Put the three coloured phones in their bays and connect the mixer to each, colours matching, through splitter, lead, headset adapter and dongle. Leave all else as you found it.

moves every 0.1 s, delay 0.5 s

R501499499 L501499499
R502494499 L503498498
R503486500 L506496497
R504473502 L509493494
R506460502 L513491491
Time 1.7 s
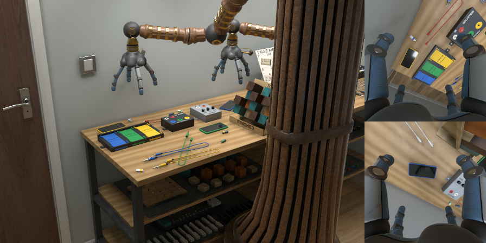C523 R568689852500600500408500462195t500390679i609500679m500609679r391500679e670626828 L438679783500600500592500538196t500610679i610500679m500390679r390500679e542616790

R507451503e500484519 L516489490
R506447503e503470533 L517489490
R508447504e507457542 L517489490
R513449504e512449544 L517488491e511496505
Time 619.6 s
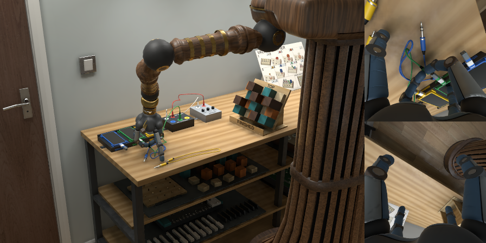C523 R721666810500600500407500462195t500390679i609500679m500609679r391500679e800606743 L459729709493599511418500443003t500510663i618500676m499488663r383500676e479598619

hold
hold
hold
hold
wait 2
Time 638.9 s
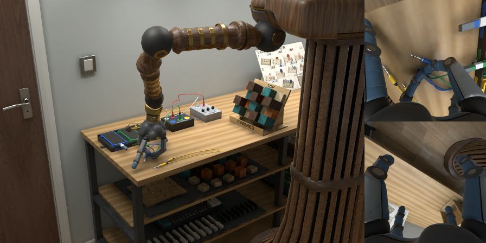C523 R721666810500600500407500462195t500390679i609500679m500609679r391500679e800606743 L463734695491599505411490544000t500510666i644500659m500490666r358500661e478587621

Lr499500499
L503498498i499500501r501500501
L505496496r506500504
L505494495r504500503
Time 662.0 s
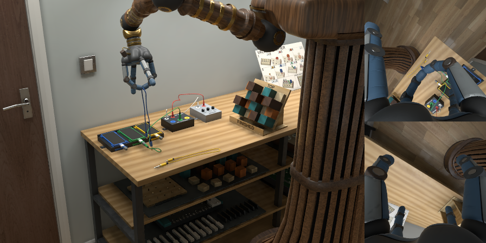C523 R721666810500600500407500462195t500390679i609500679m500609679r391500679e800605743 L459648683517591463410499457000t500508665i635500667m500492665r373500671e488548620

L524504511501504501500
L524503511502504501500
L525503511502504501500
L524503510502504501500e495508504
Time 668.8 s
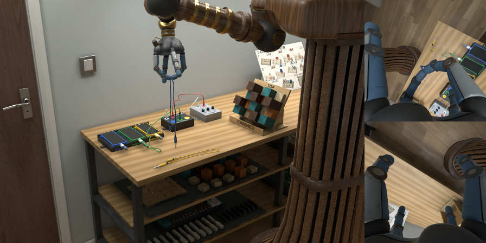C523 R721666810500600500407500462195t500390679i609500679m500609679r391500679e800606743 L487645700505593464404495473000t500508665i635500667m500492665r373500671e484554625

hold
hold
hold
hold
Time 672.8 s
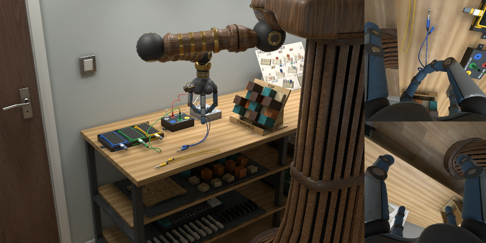C523 R721666810500600500407500462195t500390679i609500679m500609679r391500679e800605743 L524700734500600496400500504000t500508665i635500667m500492665r373500671e470599651

L515523524
L515523524501502500500
L515522523501502500500
L513520521501502500500
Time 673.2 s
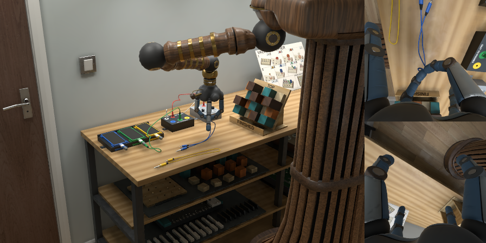C523 R721666810500600500407500462195t500390679i609500679m500609679r391500679e800605743 L532712745499600500400500508000t500508665i635500667m500492665r373500671e471611664

L511517518e508512524
L509513513
L506510508
L504506504
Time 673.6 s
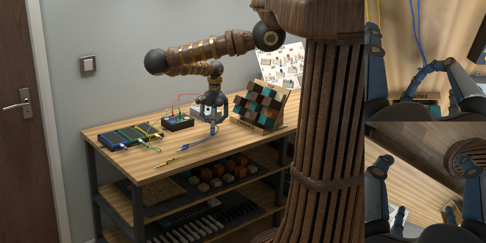C523 R721666810500600500407500462195t500390679i609500679m500609679r391500679e800605742 L539723757500600500401500512000t500508665i635500667m500492665r373500671e474621679

L502504502t500495496m500507495
L501501500500501500500t500499497i502500498m500502496r495500497
Lt500508498i506500495m500493497r488500492
Lt500513498i508500493m500487498r485500489
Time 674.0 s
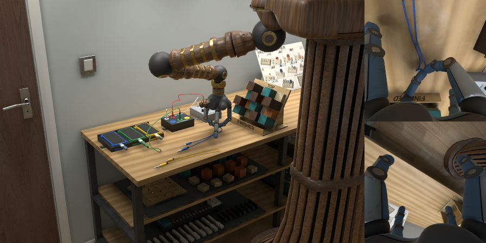C523 R721666811500600500407500462195t500390679i609500679m500609679r391500679e800606742 L544730764500600500401500513000t500508665i635500667m500492665r373500671e478627689

L500500499t500512499i509500492m500487499r487500490
Lr491500493
Lm500496500
hold
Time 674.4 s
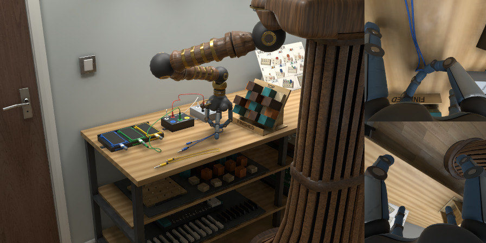C523 R721666810500600500407500462195t500390679i609500679m500609679r391500679e800606742 L545731765500600500401500514000t500510664i636500666m500491664r371500670e479628691

hold
hold
hold
hold
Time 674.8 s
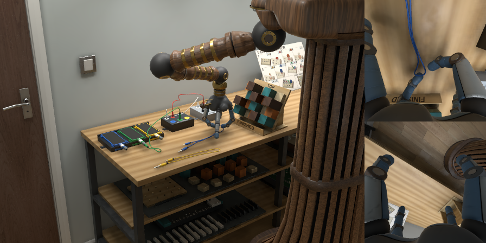C523 R721666810500600500407500462195t500390679i609500679m500609679r391500679e800606742 L545731765500600500401500514025t500522663i645500658m500478663r355500658e479628691

hold
hold
hold
hold
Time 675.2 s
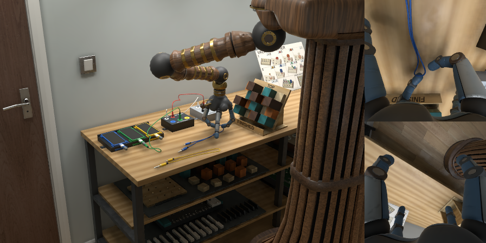C523 R721666810500600500407500462195t500390679i609500679m500609679r391500679e800606742 L545731765500600500401500514026t500523663i646500657m500477662r354500658e479628691

L499500498
hold
hold
hold
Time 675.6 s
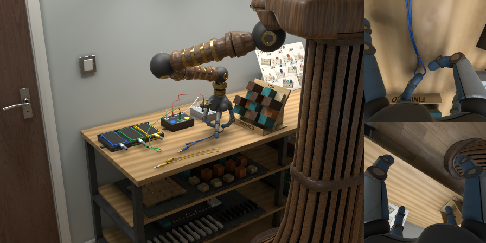C523 R721666810500600500407500462195t500390679i609500679m500609679r391500679e800606742 L545731765500600500401500514026t500523663i646500657m500477662r354500658e479628691

L502499499t500506500m500494500
L505499498t500510500m500490500
L507499498
L506498498m500495501
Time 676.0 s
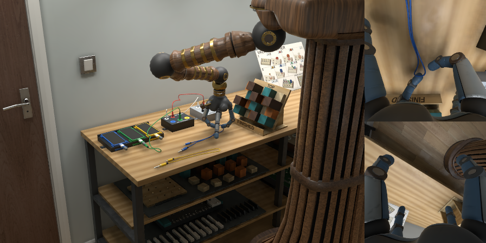C523 R721666810500600500407500462195t500390679i609500679m500609679r391500679e800606742 L545731765500600500401500514026t500523663i646500657m500477662r354500658e479628691

L503495498
L500491498
L497486497
L495482495500501500500
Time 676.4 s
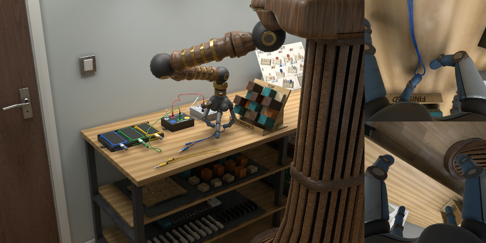C523 R721666810500600500407500462195t500390679i609500679m500609679r391500679e800606742 L546731765500600500401500514039t500530663i646500657m500471662r354500658e479629692

L489481487500503500500
L481482479500506500500t500499501m500503500
L473485470500509500500t500493501m500505500
L467488463500511500500t500490500m500505500
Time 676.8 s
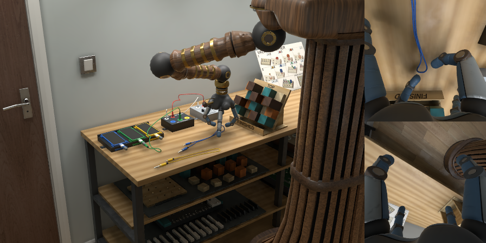C523 R721666811500600500407500462195t500390679i609500679m500609679r391500679e800606742 L547728764499600500401499514045t500533662i646500657m500468663r354500658e479628692

L465491460500513499500t500494500m500505500
L465494459500514499500t500496500m500505500
L465498459499515500500t500499499i500500501m500502499e496469456
L466502458499515501500t500497498i496500504m500504497r506500505e499470459
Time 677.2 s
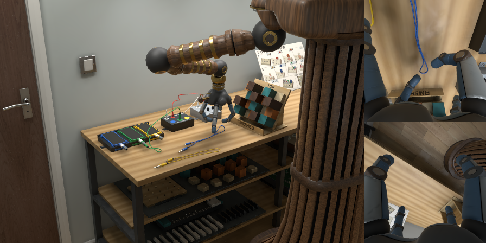C523 R721666811500600500407500462195t500390679i609500679m500609679r391500679e800606742 L541720758499600501402499521043t500532663i646500657m500469663r354500658e475621685

L465505458499516500500t500499499i500500501m500502499r500499500e502472460
L466506459499516500500t500498499i496500503m500504498r503500503e503471462
L469506463500513500500i495500504m500503499r507500505
L473508469500511500500i494500505r508500506
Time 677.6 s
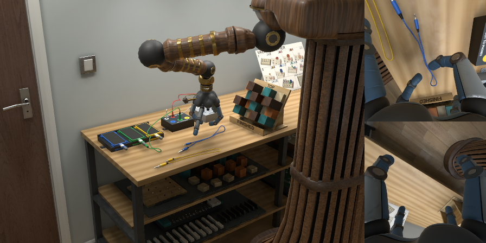C523 R721666810500600500407500462195t500390679i609500679m500609679r391500679e800606742 L525717741500600501409500541029t500524663i646500657m500475663r354500658e471608663

L479510478500507501500t500501501i506500494m500499501r496500497
L485510486500503501500i508500493m500498502
L490509491i510500492r493500494
L494506495
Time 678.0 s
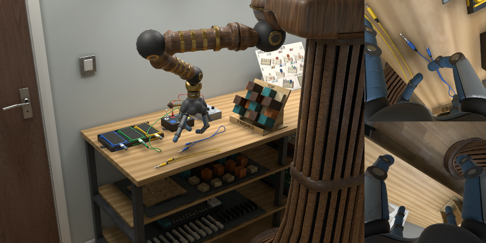C523 R721666810500600500407500462195t500390679i609500679m500609679r391500679e800606742 L510719723500600501421500562024t500522662i642500661m500478661r356500660e471595645

Li505500496r497500497
L500500499i502500498
hold
Li501500499
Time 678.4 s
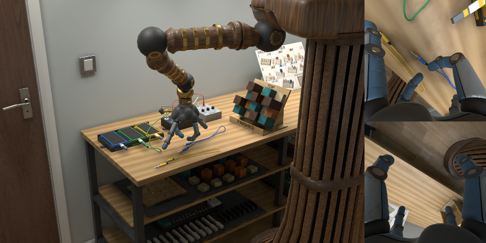C523 R721666810500600500407500462195t500390679i609500679m500609679r391500679e800606743 L501724714500600501427499569024t500522662i639500663m500478662r356500659e473591636

Li503500497
hold
hold
hold
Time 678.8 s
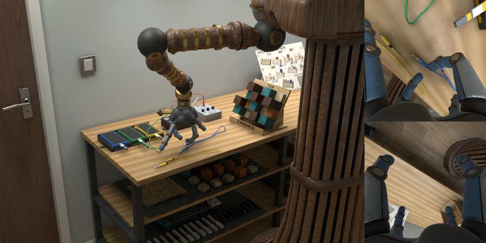C523 R721666810500600500407500462195t500390679i609500679m500609679r391500679e800605743 L500725713500600501427499568025t500522662i645500659m500478662r357500660e473591635

hold
L501500500
hold
L501499499
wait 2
L499504496500501500500
L498508492499502500500
L498510490499503499500
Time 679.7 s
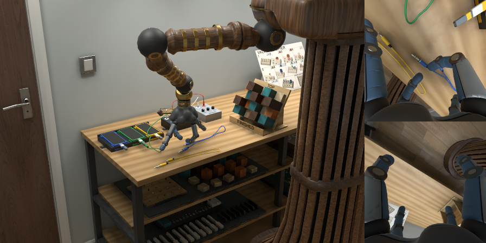C523 R721666810500600500407500462195t500390679i609500679m500609679r391500679e800605743 L501725714500600501427499568025t500522662i644500660m500478662r356500660e473591635

L497511490500503499500
L498513493500502500500
L500514496
L500513498
L500512499
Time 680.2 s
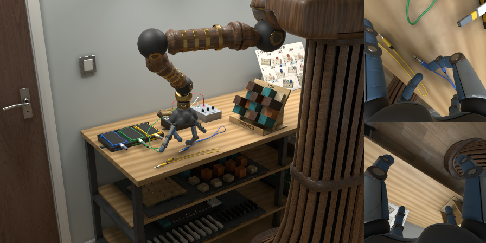C523 R721666810500600500407500462195t500390679i609500679m500609679r391500679e800605743 L500728712500600500429500570025t500522662i644500660m500478662r356500660e473592635

L501508499
L501504499
hold
L500500500
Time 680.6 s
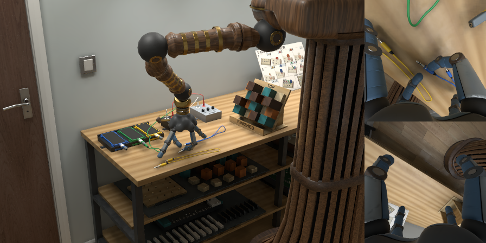C523 R721666810500600500407500462195t500390679i609500679m500609679r391500679e800605743 L499734709500600499430501572025t500522662i644500660m500478662r356500660e474595634

hold
hold
hold
L500501499
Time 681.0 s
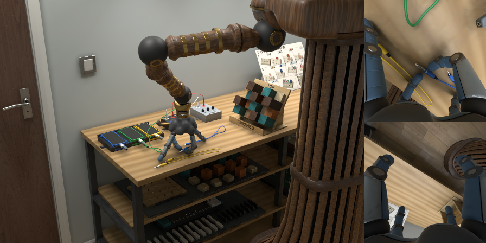C523 R721666810500600500407500462195t500390679i609500679m500609679r391500679e800605743 L499737709500600499430501572025t500522662i644500660m500478662r356500660e474598635

Lt500498500i502500498m500502500r498500498
L501501499t500496501m500504501
hold
L500502499t500496501i503500497m500504501
Lt500496500m500505500
Lt500496501
Lt500496501m500504501
Lt500501500m500500501
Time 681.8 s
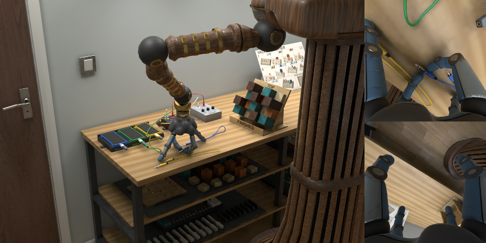C523 R721666810500600500407500462195t500390679i609500679m500609679r391500679e800605743 L499737709500600500430500572019t500519662i643500661m500480662r357500660e474599635

Lt500498498i502500498m500505496r499500499
Lt500495495i498500501m500510492r502500502
Lt500492494i495500504m500513490r506500505
Li493500505m500511492r508500506
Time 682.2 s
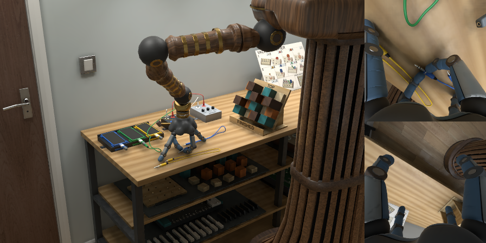C523 R721666810500600500407500462195t500390679i609500679m500609679r391500679e800605743 L499737709500600500430500572009t500514662i642500661m500485662r357500660e474599635

Lt500492495i492500506r510500507
L501502499i492500506
Li493500505
Lt500492494
